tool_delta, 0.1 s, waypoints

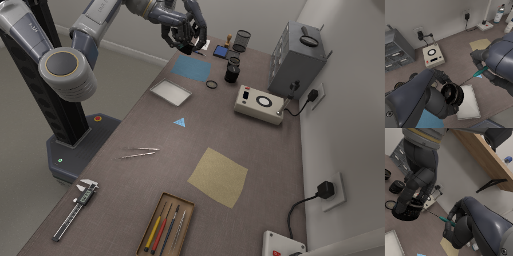R 25 342 636, 43 89 -17, 90 -44 0, 0, tips 18 35 107, 19 54 109, 7 45 64, -10 43 57, -22 42 52. L 38 376 736, -33 91 -27, -92 -25 30, 55, tips 15 -13 124, 24 -83 125, 5 -83 125, -10 -43 55, -22 -42 51. Camera 596, 12 75 65, 99 -16 0

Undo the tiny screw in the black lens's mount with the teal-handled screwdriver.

R498500500501500499500t501504498i501494496m500500500r500500500l500500500 L500500500500500500486t504458487i499521497m500521494r500500500l500500500
